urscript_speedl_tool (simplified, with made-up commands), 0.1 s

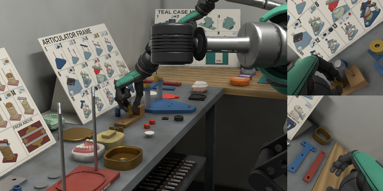R 168 304 1882, 0 100 1, -92 -1 39, 30, tips 15 24 124, 24 69 125, 6 70 125, -10 40 66, -22 39 59. L -48 433 1421, 1 100 0, 91 -1 -41, 7, tips 15 -34 124, 24 -57 125, 6 -56 125, -10 -42 57, -22 -42 52. Base. Camera 479, 0 27 96, 100 1 0

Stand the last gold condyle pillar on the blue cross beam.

right: speedl(in_tool([0.000, 0.000, 0.000, 0.00, 0.00, 0.00]), a=5)
right: rq_move(173)
right: set_thumb([0.000, 0.000, 0.000])
right: set_index([0.000, 0.000, 0.000])
right: set_middle([0.000, 0.000, 0.000])
right: set_ring([0.000, 0.000, 0.000])
right: set_little([0.000, 0.000, 0.000])
left: speedl(in_tool([0.002, -0.001, -0.122, 0.00, 0.00, 0.00]), a=5)
left: rq_move(255)
left: set_thumb([0.000, 0.000, 0.000])
left: set_index([0.000, 0.000, 0.000])
left: set_middle([0.000, 0.000, 0.000])
left: set_ring([0.000, 0.000, 0.000])
left: set_little([0.000, 0.000, 0.000])
set_base([0.000, 0.000, 0.00])
